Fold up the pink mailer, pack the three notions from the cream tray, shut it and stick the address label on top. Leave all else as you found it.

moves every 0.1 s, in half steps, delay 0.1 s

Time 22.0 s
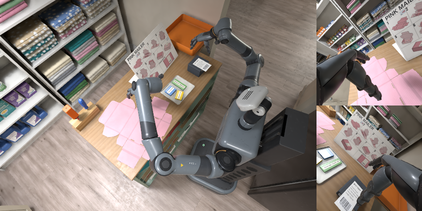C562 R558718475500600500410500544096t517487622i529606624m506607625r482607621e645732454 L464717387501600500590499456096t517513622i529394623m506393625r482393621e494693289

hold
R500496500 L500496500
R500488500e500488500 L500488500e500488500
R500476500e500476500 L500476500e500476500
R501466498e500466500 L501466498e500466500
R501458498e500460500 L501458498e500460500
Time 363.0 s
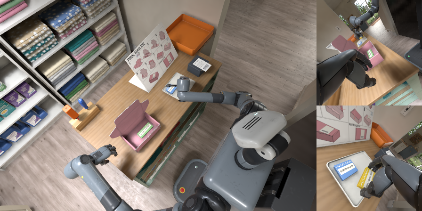C562 R527759428500600500525500597066t517506624i527588625m506588625r484583621e608728382 L423745307509599509433513427034t517479624i526428625m506428624r485428621e466716233

hold
hold
R497458497500496500500
R492420490500492500500e490482522
R482426472500480500500
R475458458499468497500
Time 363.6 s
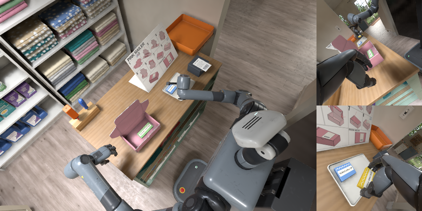C562 R526751427499600500522500598066t517506624i527588625m506588625r484583621e607726384 L423745307509599509433513427034t517479624i526428625m506428624r485428621e466716233

R469482451498462499500
R469492451500462500500
R469496451500462500500
R469498451500462500500
R469498451499464502500
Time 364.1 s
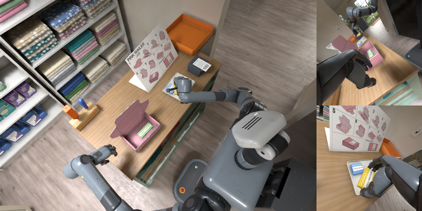C562 R518745415501600500489500599065t517506624i527588625m506588625r484583621e607724386 L423745307509599509433513427034t517479624i526428625m506428624r485428621e466716233

R470498449497464501500e502492505
R470498449498462499500
R468498448500462500500
R464498444499462502500
R457498439499462502500
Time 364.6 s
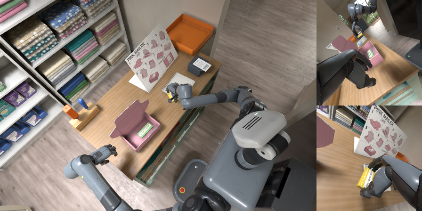C562 R509744402501600501455500589065t517506624i527588625m506588625r484583621e607723387 L423745307509599509433513427034t517479624i526428625m506428624r485428621e466716233

R447500432500464500500
R437500426500468500500
R432500423497474501500e432508500
R430502422497482501500e422508493
R426504425500490500500e413510485
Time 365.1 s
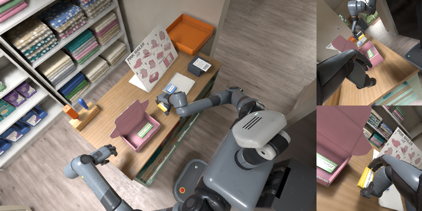C562 R494744383500600500430500571065t517506624i527588625m506588625r484583621e595725388 L423745307509599509433513427034t517479624i526428625m506428624r485428621e466716233

R424504426e408510476
R423504428e408506472
R423504428
R423504428
R423504428
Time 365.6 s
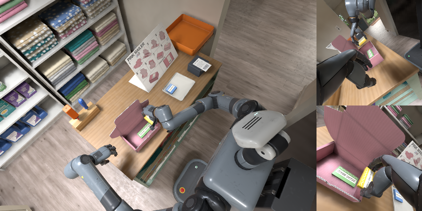C562 R473746364501600500427501568065t517506624i527588625m506588625r484583621e570726381 L423745307509599509433513427034t517479624i526428625m506428624r485428621e466716232

R423504428
R426504430501500503500e424482455
R434504437e434474466
R445502451e445466480
R470500473e470474493
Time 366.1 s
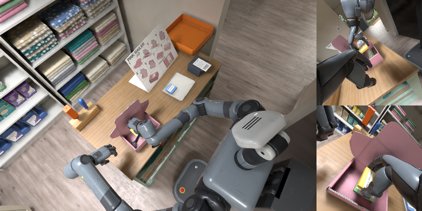C562 R452747345501600501427500568065t517506624i527588625m506588625r484583621e548722370 L422745307509599509433513427034t517479624i526428625m506428624r485428621e466716232

R493500492e493490501
hold
hold
hold
hold
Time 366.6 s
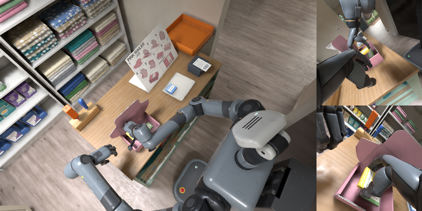C562 R448747342500600500427500568065t517506624i527588625m506588625r484583621e544719369 L423745307509599509433513427034t517479624i526428625m506428624r485428621e466716233

R498528504
R498556505t502513499m500494499
R498568504
R499566502
R500566500
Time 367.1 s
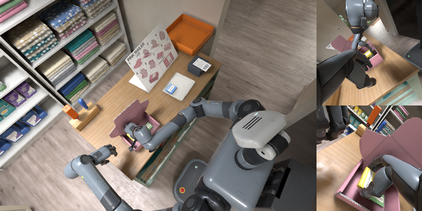C562 R448759342500600500427500568065t517506623i527588625m506588624r484582621e546723367 L423745307509599509433513427034t517479624i526428625m506428624r485428621e466716233

R500560500
R502546501e507508499
R502532501e504502502
R500514500
hold
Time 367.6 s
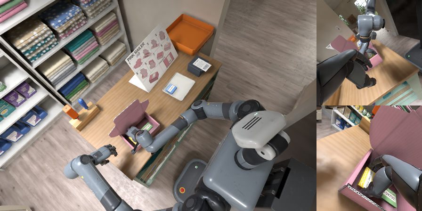C562 R448771343500600500427500568065t518506623i527588625m506588624r484582621e548725366 L423745307509599509433513427034t517479624i526428625m506428624r485428621e466716233

R501500498
hold
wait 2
R500496500t500507500i500496500m500497500
R500488500t500501500i500499500m500499500
R500458500t500499500i500501500m500501500r500501500
